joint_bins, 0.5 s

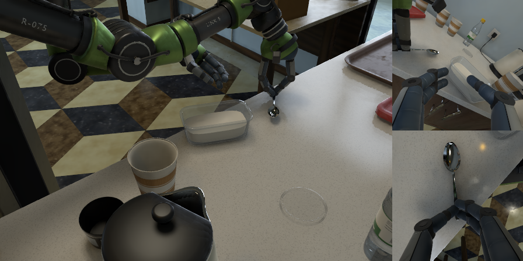R joints -43 48 52 -33 -77 -136, 626 189 30, 0 -14 -99, -100 5 0, 0, tips 0 -6 145, 12 4 146, -12 4 146. L joints 21 -11 116 96 -101 50, 474 127 87, 64 -70 -32, -53 -71 46, 34, tips 0 26 145, 12 -25 147, -12 -25 147. Torso joints 616. Camera 544 -625 534, -12 77 -63, 99 14 -2

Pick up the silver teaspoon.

128 128 131 128 125 126 0 128 128 128 128 128 128 128 128 128 128 128 129 128 128 129 68 128 128 128 128 128 128 128 128 128 130
